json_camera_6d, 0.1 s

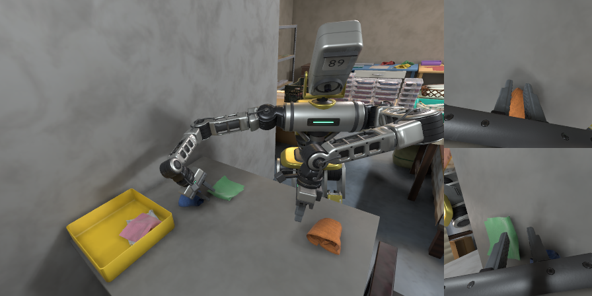R -52 186 875, 61 56 56, -48 83 -30, 32. L 245 214 692, -7 90 42, 32 -38 87, 20. Base. Camera 637, -8 -89 -45
{"right": {"position": [-0.052, 0.186, 0.875], "rotation": [0.633, 0.082, -0.769, -0.475, 0.826, -0.303], "gripper": 0.032}, "left": {"position": [0.245, 0.214, 0.692], "rotation": [-0.945, -0.193, 0.263, 0.319, -0.383, 0.867], "gripper": 0.020}, "base": [0.000, 0.000, 0.000]}

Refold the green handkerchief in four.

{"right": {"position": [-0.040, 0.199, 0.893], "rotation": [0.696, 0.062, -0.715, -0.411, 0.852, -0.326], "gripper": 0.032}, "left": {"position": [0.245, 0.214, 0.692], "rotation": [-0.945, -0.193, 0.263, 0.319, -0.383, 0.867], "gripper": 0.020}, "base": [0.000, 0.000, 0.000]}
